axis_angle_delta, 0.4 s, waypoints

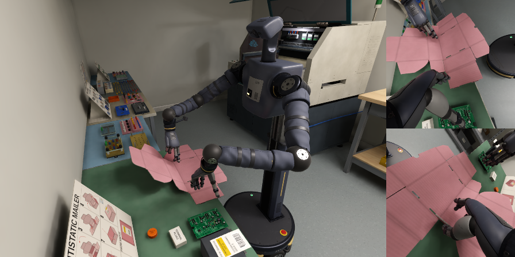R 583 -87 940, 20 -35 -92, -12 92 -38, 67, tips 21 34 125, 22 126 114, 6 106 125, -10 40 67, -21 39 61. L 520 298 959, -8 26 -96, -27 92 27, 96, tips 15 12 123, 21 -106 124, 4 -106 126, -13 -107 122, -28 -104 102. Base. Camera 790 947 1613, -28 -85 -45, -94 34 -5

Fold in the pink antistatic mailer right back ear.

right position: -0.1 0.0 0.1; gripper: 6.7; thumb: 0.0 0.0 0.0; index: 0.0 0.3 -0.3; middle: 0.0 0.0 0.0; ring: 0.0 0.0 0.0; little: 0.0 0.0 0.0
left position: 0.0 0.0 0.0; rotation: 0.64 -0.40 0.66 0.2; thumb: 0.0 0.0 0.0; index: 0.0 0.0 0.0; middle: 0.0 0.0 0.0
base: 0.0 0.0 0.0
